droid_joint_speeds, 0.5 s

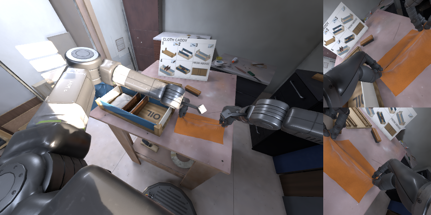R joints 102 41 -108 114 59 -55 63, 482 -99 72, 0 -1 -100, 92 38 0, 0, tips 15 38 125, 23 51 126, 2 47 125, -10 42 56, -22 42 51. L joints 103 38 -109 122 53 -70 89, 452 102 72, 0 0 -100, -100 9 0, 0, tips 15 -37 125, 25 -50 126, 6 -52 125, -10 -42 56, -22 -42 51. Torso joints 301. Base. Head 26 45. Camera 83 35 512, 61 31 -73, 43 -90 -2

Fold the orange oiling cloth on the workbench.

[0.30, 0.27, 0.06, 0.55, 0.18, -0.24, 0.15, 1.00, 0.000, 0.000, 0.000, 0.000, 0.000, 0.000, 0.000, 0.000, 0.000, 0.001, 0.002, -0.003, 0.000, 0.000, 0.000, 0.29, -0.07, 0.13, 0.44, 0.30, -0.31, 0.33, 1.00, 0.000, 0.000, 0.000, 0.000, 0.000, 0.000, 0.000, 0.000, 0.000, 0.000, 0.000, 0.000, 0.000, 0.000, 0.000, -0.005, 0.000, 0.000, 0.000, 0.00, 0.00]
